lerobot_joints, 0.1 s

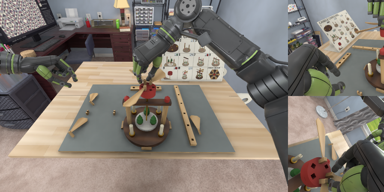R joints 94 22 -64 78 120 -88 -58, 460 1 260, 11 14 -98, -48 88 7, 7, tips 15 31 124, 15 61 126, 7 45 71, -10 40 64, -22 40 57. L joints 87 75 -72 95 137 -58 -24, 475 268 239, -2 -56 -83, -72 59 -38, 4, tips 15 -33 124, 15 -61 126, 6 -43 74, -10 -40 66, -21 -39 59. Torso joints 424. Base. Head 0 42. Camera 107 2 500, 74 0 -67, 0 -100 0
{"right_j1.pos": 94.4, "right_j2.pos": 21.9, "right_j3.pos": -64.5, "right_j4.pos": 78.2, "right_j5.pos": 119.6, "right_j6.pos": -87.6, "right_j7.pos": -57.5, "right_grip.pos": 7, "right_thumb_x.pos": 14.7, "right_thumb_y.pos": 30.7, "right_thumb_z.pos": 124.4, "right_index_x.pos": 15.4, "right_index_y.pos": 61.0, "right_index_z.pos": 125.7, "right_middle_x.pos": 6.6, "right_middle_y.pos": 44.9, "right_middle_z.pos": 70.5, "right_ring_x.pos": -10.0, "right_ring_y.pos": 40.1, "right_ring_z.pos": 63.7, "right_little_x.pos": -21.9, "right_little_y.pos": 40.2, "right_little_z.pos": 56.7, "left_j1.pos": 86.7, "left_j2.pos": 75.5, "left_j3.pos": -72.1, "left_j4.pos": 95.3, "left_j5.pos": 136.6, "left_j6.pos": -58.1, "left_j7.pos": -23.6, "left_grip.pos": 4, "left_thumb_x.pos": 14.9, "left_thumb_y.pos": -33.4, "left_thumb_z.pos": 124.3, "left_index_x.pos": 15.4, "left_index_y.pos": -60.9, "left_index_z.pos": 125.5, "left_middle_x.pos": 5.8, "left_middle_y.pos": -43.2, "left_middle_z.pos": 73.7, "left_ring_x.pos": -9.5, "left_ring_y.pos": -40.4, "left_ring_z.pos": 65.8, "left_little_x.pos": -21.1, "left_little_y.pos": -38.7, "left_little_z.pos": 59.1, "t1.pos": 423.7, "forward.pos": 0.0, "left.pos": 0.0, "turn_left.pos": 0.0, "pan.pos": 0.1, "tilt.pos": 41.8}

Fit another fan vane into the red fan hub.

{"right_j1.pos": 96.7, "right_j2.pos": 23.3, "right_j3.pos": -64.1, "right_j4.pos": 77.7, "right_j5.pos": 121.4, "right_j6.pos": -88.4, "right_j7.pos": -55.6, "right_grip.pos": 6, "right_thumb_x.pos": 14.7, "right_thumb_y.pos": 32.7, "right_thumb_z.pos": 124.4, "right_index_x.pos": 15.3, "right_index_y.pos": 60.4, "right_index_z.pos": 125.6, "right_middle_x.pos": 6.6, "right_middle_y.pos": 44.1, "right_middle_z.pos": 71.2, "right_ring_x.pos": -10.0, "right_ring_y.pos": 40.1, "right_ring_z.pos": 65.8, "right_little_x.pos": -22.0, "right_little_y.pos": 39.8, "right_little_z.pos": 57.8, "left_j1.pos": 87.8, "left_j2.pos": 76.3, "left_j3.pos": -73.3, "left_j4.pos": 97.5, "left_j5.pos": 132.2, "left_j6.pos": -55.5, "left_j7.pos": -16.9, "left_grip.pos": 4, "left_thumb_x.pos": 15.0, "left_thumb_y.pos": -33.4, "left_thumb_z.pos": 124.3, "left_index_x.pos": 15.4, "left_index_y.pos": -61.9, "left_index_z.pos": 125.5, "left_middle_x.pos": 6.2, "left_middle_y.pos": -43.2, "left_middle_z.pos": 73.3, "left_ring_x.pos": -9.6, "left_ring_y.pos": -40.5, "left_ring_z.pos": 65.7, "left_little_x.pos": -20.6, "left_little_y.pos": -38.8, "left_little_z.pos": 58.4, "t1.pos": 423.3, "forward.pos": 0.0, "left.pos": -0.1, "turn_left.pos": 0.0, "pan.pos": 0.1, "tilt.pos": 41.8}
